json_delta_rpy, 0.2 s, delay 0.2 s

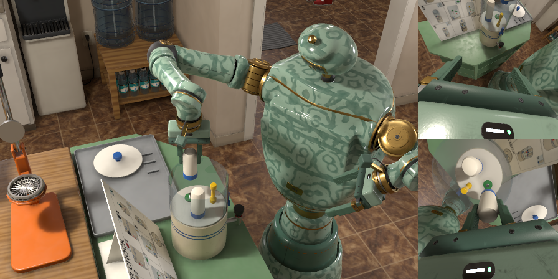R 436 -195 300, 0 1 -100, 65 -76 -1, 39. L 333 200 338, 26 -70 -66, -94 -35 0, 110. Base. Camera 1227 512 1266, -59 -48 -65, -64 77 2

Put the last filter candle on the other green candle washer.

{"right": {"position": {"x": 7.9, "y": 5.9, "z": -22.8}, "grip": 0.27}}
